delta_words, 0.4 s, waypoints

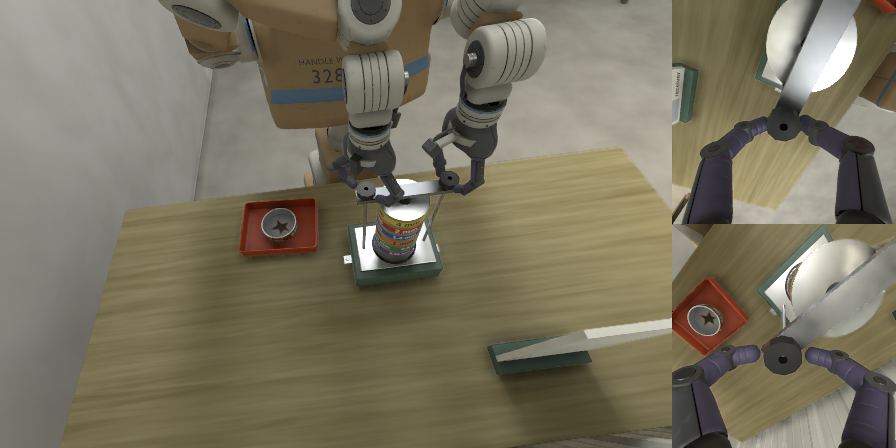R 29 472 333, 0 100 0, 80 0 -60, 42, tips 0 -31 130, 0 28 131. L 183 457 351, 0 100 0, -54 0 84, 27, tips 0 22 145, 0 -22 145. Base. Camera 774, -5 87 50, 100 6 0

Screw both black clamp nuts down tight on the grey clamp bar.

R down 1 ccw 55 open 1t500501500i500501499 L right 0 tipaway 0 close 15t500475488i500537480 B500500500
